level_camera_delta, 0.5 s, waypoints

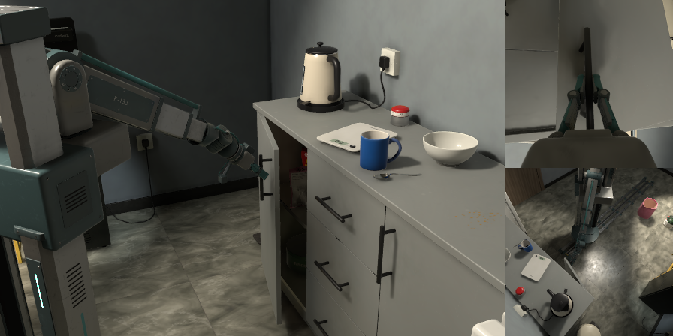R 8 765 1730, 60 71 37, -53 0 85, 11. Base. Camera 1004, -1 39 92, 100 3 0

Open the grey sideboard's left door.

R420500506500520500489 B500500500
